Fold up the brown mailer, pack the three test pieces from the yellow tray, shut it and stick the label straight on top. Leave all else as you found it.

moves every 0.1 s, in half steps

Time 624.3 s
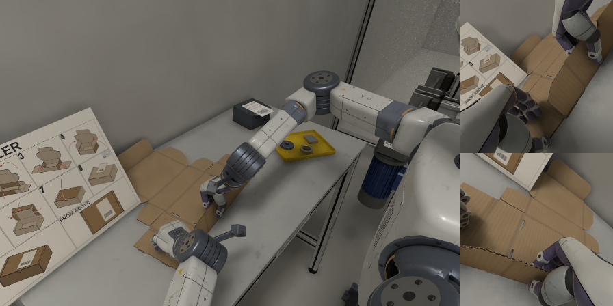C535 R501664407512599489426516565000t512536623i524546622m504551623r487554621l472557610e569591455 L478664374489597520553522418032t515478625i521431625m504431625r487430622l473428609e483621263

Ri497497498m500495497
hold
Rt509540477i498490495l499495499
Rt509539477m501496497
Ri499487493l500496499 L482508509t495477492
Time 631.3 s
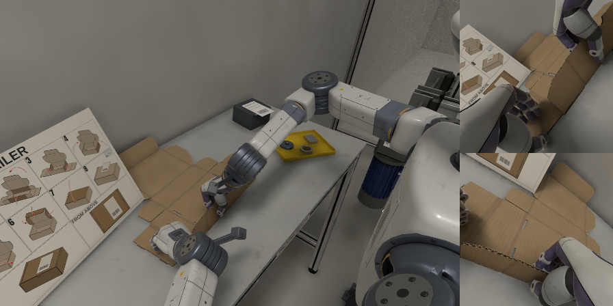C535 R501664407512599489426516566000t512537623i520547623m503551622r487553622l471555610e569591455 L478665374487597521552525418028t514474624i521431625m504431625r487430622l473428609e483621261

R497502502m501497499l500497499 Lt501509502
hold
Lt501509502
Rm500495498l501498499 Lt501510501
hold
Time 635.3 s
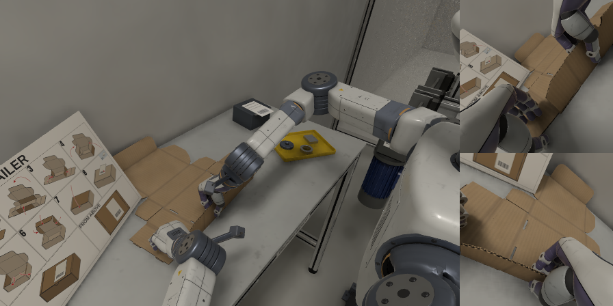C535 R499664408511599489426515566000t512537623i520548623m503551623r487553621l471555610e569591454 L477665374488597521553524418030t514475624i521431625m504431625r487430622l473428609e483621262

Lt498500501
Rt509537479m501495497l500499500
Lt499501501
Lt499501500
hold
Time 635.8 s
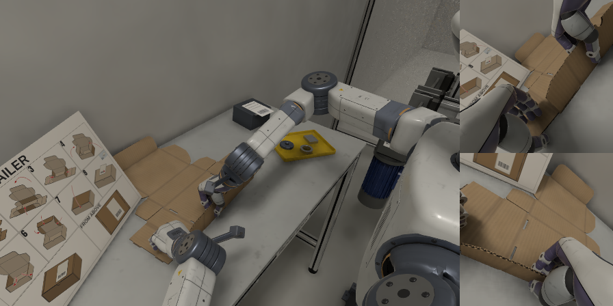C535 R499664408511599489426515566000t512537623i520548623m504551623r487553621l471555610e569591454 L477664374488597521553524418029t514475625i521431625m504431625r487430622l473428609e483621262

Lt500502500
L495498496
L496480491500496500500t500502500
L475472486500486500500
L444482482500474500500t501500500
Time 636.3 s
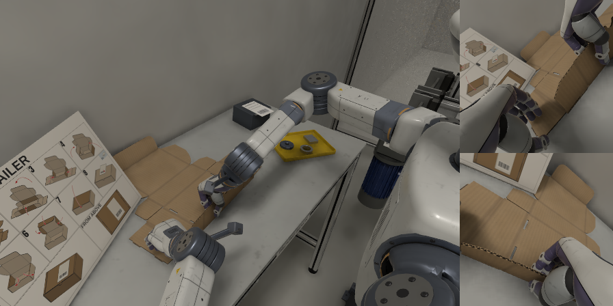C535 R499664408511599489426515566000t512537623i520548623m504551622r487553621l471555610e569591454 L474661372486597519558524422031t514477625i521431625m504431625r487430622l473428609e483620261

L416498478500464500500
L408504477500460500500e497496502
L408506477500458500500
L408504477500460503500
L411504482500464503500
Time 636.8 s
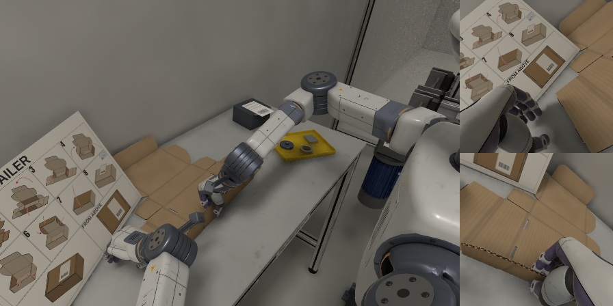C535 R499664408511599489426515566000t512537623i520548623m504551622r487553621l471554610e569591454 L451662366480597514580524445030t515476625i521431625m504431625r487430622l473428609e482619262

L416504486498468501500
L428502494500478500500
L444502505500490500500
L463500508
L482500506
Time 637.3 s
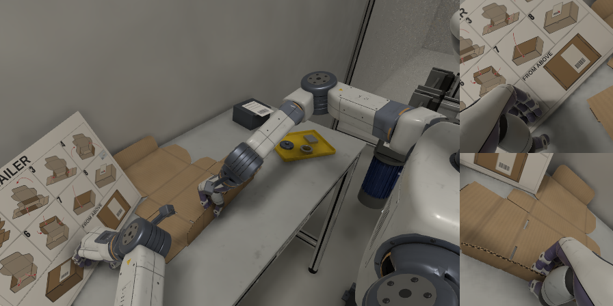C535 R499664408511599489426515566000t512537623i520548623m504551623r487553621l471554610e569591454 L437662366479597511587524456029t515476625i521431625m504434624r488432622l473428609e481620266

Ri499484492m500494497 Lr500498500
R500504503 Lm500495501
Lr500498500
Ri499484491m501495498 Lm499494501r500498500
R501504502 L496504501
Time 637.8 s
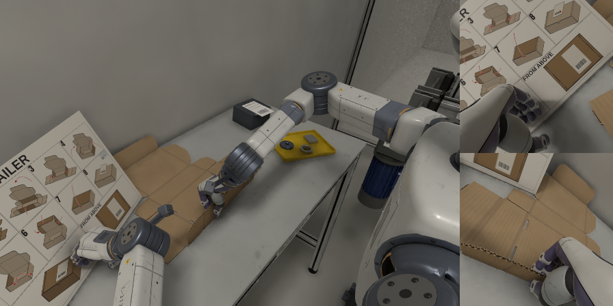C535 R499664408511599489426515566000t512537623i520548623m503551623r487553621l471554610e569591454 L436662366478597511586524456030t515476625i521431625m504431625r488430622l473428609e481620267

R502504499 L488504501500502500500
R501504494500504500500 L484504502500504500500m500496501r500501500
R500504493e490494493 L484502502500506500500
R500504493499504498500e491496494 L487502500499508498500m500495502e495488496
R500504493499504498500 L488502501499508498500e496488495
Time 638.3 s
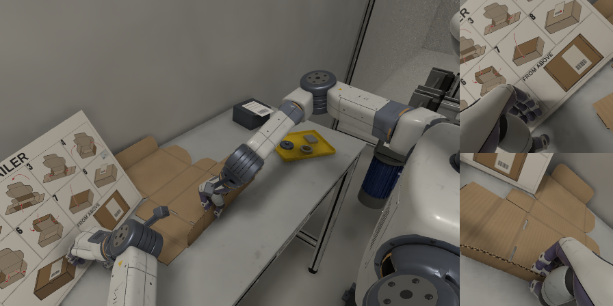C535 R499664406511599489427515567000t512537623i521548623m504552623r487553621l471554610e568590454 L434662366479597512585524452031t515476625i521431625m504430625r488430621l473428609e481619266

R500504493t508537480i499485492m501494497r501493497 L487502502500506500500e498490497
R500504493500504500500 L488504501500506500500
R500504493 L488504501500508500500
R501504492500504500500i499484491m500494496 L488504501m500498500
R500504493499504498500 L488502501499506498500
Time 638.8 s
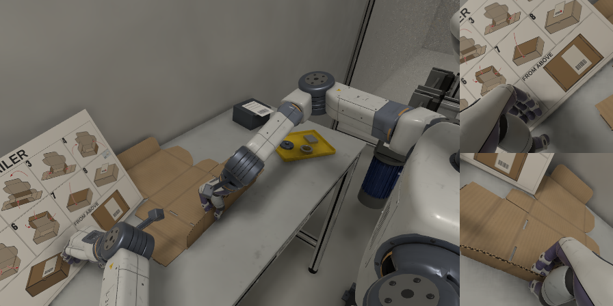C535 R499664405510599489429515569000t512537623i520548623m504552622r487553621l471554610e567590453 L431662366479597513582525448031t515476625i521431625m504429626r488430621l473428609e480618266

R500504493499504498500 L488502501499506498500
R500504493500504500500i499485491m501495497 L488502501500508500500m500499500
R500504490500504500500 L488502501502506499500
R500504490499504498500 L488502501502506499500m501500500
R500504493499504498500 L488502504500506500500
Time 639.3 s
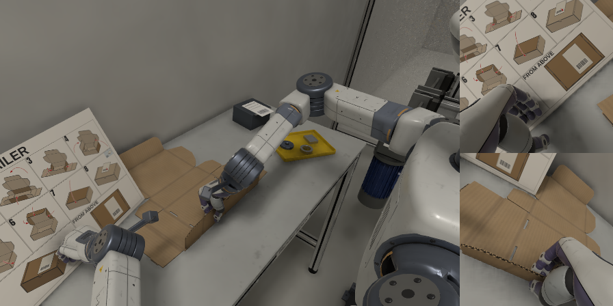C535 R499664403511599489431515571000t512538623i520548623m504552622r487553621l471554610e565591452 L429662367480597515579525444031t515476625i521431625m504429626r488430621l473428609e480617265

R500504493500504500500 L488502504500506500500
R500502493500504500500i499483491m501494497 L491502504499506498500m499500500
R498502491500504500500 L490502503499506498500
R497504492499504498500t509536480i499484492m500495498r501494497l502497499 L488502504500506500500m499500500
R498504494499504498500 L488502504500506500500
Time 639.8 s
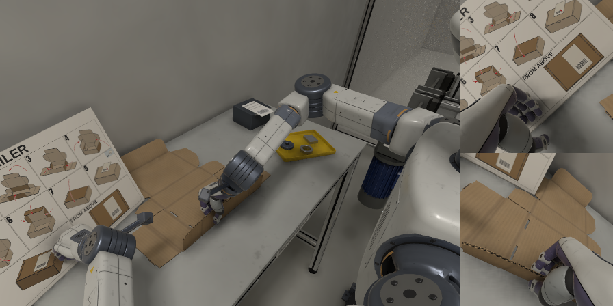C535 R499664401510599488433515572000t512538623i521548623m504552622r487553621l472553610e564591450 L426662367481597515576524440030t515476625i521431625m504432625r488430621l473428609e479616266

R498504494500504500500 L488502504500506500500
R498504494500504500500 L489502506500506500500m500497501
R498504494 L488502504500508500500
R498504494499504498500 L489502506
Rl500499500
